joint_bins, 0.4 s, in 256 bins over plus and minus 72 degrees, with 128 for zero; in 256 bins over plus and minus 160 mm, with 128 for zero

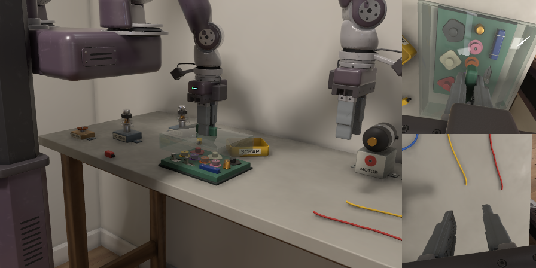R joints 56 57 -10 107 0 26 -145, 297 -543 158, 0 0 -100, -100 2 0, 40. L joints -61 58 11 85 0 27 -29, 278 -206 101, 0 0 -100, -100 1 0, 13. Torso joints 819. Base. Camera -478 -793 356, 75 60 -27, 63 -78 2

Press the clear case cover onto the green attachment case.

128 128 128 128 128 128 128 109 128 133 129 124 128 125 127 1 128 128 128 128
